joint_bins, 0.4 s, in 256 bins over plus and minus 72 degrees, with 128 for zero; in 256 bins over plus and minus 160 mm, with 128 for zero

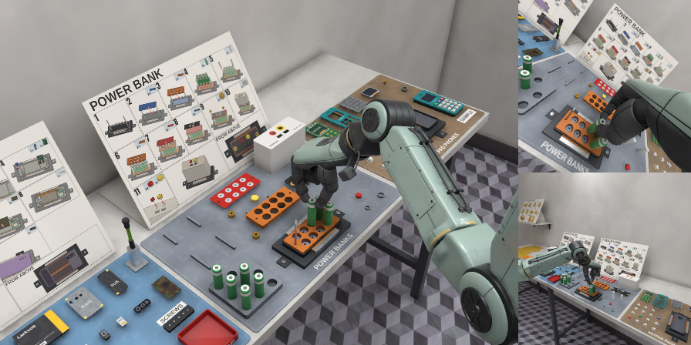R joints 20 -2 108 21 -74 -33, 542 -78 918, 2 1 -100, 98 22 2, 4, tips 20 40 148, 21 72 150, 8 54 76, -13 52 67. Torso joints 780. Base. Camera -53 497 1665, 62 -46 -64, -62 -79 -3

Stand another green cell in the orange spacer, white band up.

128 127 126 128 131 127 0 128 128 128 128 128 128 128 128 128 128 128 128 128 128 128 128
